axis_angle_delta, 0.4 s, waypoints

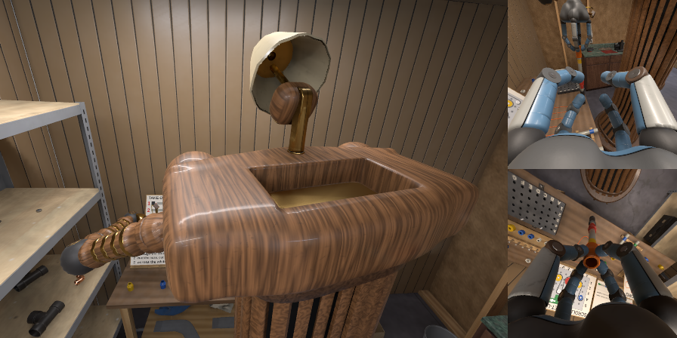R 403 -80 413, 0 0 -100, 51 86 0, 25, tips 0 -23 178, 21 0 178, 0 21 178, -23 0 178. L 515 257 399, -51 -86 -3, -62 34 70, 51, tips 0 35 179, 35 0 179, 0 -35 179, -35 0 178. Base. Camera -453 298 1127, 86 -33 -39, -33 -94 5

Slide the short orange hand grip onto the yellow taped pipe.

right position: 0.0 0.0 -6.0; gripper: 1.0; thumb: 0.0 2.0 -1.1; index: -2.9 0.0 -1.8; middle: -0.1 -2.4 -1.4; ring: 2.8 -0.1 -1.8
left position: -0.1 -0.1 0.0; rotation: -0.16 0.27 -0.95 0.2; gripper: 5.2; thumb: 0.0 0.0 0.0; index: 0.0 0.0 0.0; middle: 0.0 -0.1 0.0; ring: 0.0 0.0 0.0
base: 0.0 0.1 0.0
